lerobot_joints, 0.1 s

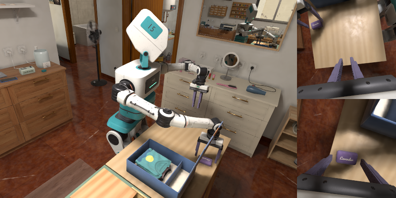R joints 82 8 -95 47 -91 80 -53, 599 -96 42, 0 0 -100, -100 -3 0, 111. L joints 85 57 -73 116 96 -92 -40, 419 205 201, 6 -19 -98, -99 14 -9, 29. Torso joints 352. Base. Camera 625 -1032 924, -38 78 -50, 88 47 6
{"right_j1.pos": 82.2, "right_j2.pos": 8.3, "right_j3.pos": -95.1, "right_j4.pos": 46.6, "right_j5.pos": -91.2, "right_j6.pos": 80.1, "right_j7.pos": -53.0, "right_grip.pos": 87, "left_j1.pos": 85.1, "left_j2.pos": 57.5, "left_j3.pos": -72.9, "left_j4.pos": 115.9, "left_j5.pos": 96.1, "left_j6.pos": -91.6, "left_j7.pos": -39.7, "left_grip.pos": 23, "t1.pos": 352.5, "forward.pos": 0.0, "left.pos": 0.0, "turn_left.pos": 0.0}

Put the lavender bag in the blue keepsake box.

{"right_j1.pos": 81.1, "right_j2.pos": 7.7, "right_j3.pos": -95.4, "right_j4.pos": 45.3, "right_j5.pos": -91.6, "right_j6.pos": 79.1, "right_j7.pos": -53.2, "right_grip.pos": 85, "left_j1.pos": 85.1, "left_j2.pos": 57.5, "left_j3.pos": -72.9, "left_j4.pos": 115.8, "left_j5.pos": 96.1, "left_j6.pos": -91.6, "left_j7.pos": -39.7, "left_grip.pos": 23, "t1.pos": 352.5, "forward.pos": 0.0, "left.pos": 0.0, "turn_left.pos": 0.0}
